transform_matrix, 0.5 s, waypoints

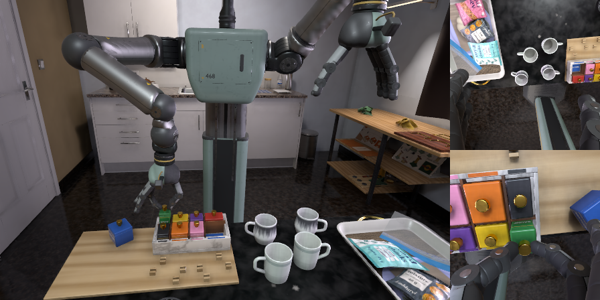R 453 -169 870, 2 -6 -100, 15 -99 6, 11, tips 0 -16 144, 23 79 145, 0 13 146, -23 89 140. L 567 292 1255, 0 0 -100, 0 -100 0, 126, tips 0 76 145, 23 -74 147, 0 -74 147, -23 -74 147. Base. Camera 1136 40 1322, -93 -3 -35, -4 100 2
right matrix: 0.988 0.152 0.024 0.453 0.153 -0.987 -0.055 -0.169 0.015 0.059 -0.998 0.870; gripper: 0.011; thumb: 0.000 -0.016 0.144; index: 0.023 0.079 0.145; middle: 0.000 0.013 0.146; ring: -0.023 0.089 0.140
left matrix: 1.000 0.000 -0.002 0.567 0.000 -1.000 0.000 0.292 -0.002 0.000 -1.000 1.255; gripper: 0.126; thumb: 0.000 0.076 0.145; index: 0.023 -0.074 0.147; middle: 0.000 -0.074 0.147; ring: -0.023 -0.074 0.147
base: 0.000 0.000 0.000

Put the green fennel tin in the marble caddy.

right matrix: 0.988 0.151 0.025 0.453 0.152 -0.987 -0.055 -0.169 0.016 0.058 -0.998 0.857; gripper: 0.000; thumb: 0.000 -0.005 0.140; middle: 0.000 -0.002 0.139; ring: -0.023 0.090 0.140
left matrix: 1.000 0.000 -0.001 0.567 0.000 -1.000 0.000 0.291 -0.001 0.000 -1.000 1.255
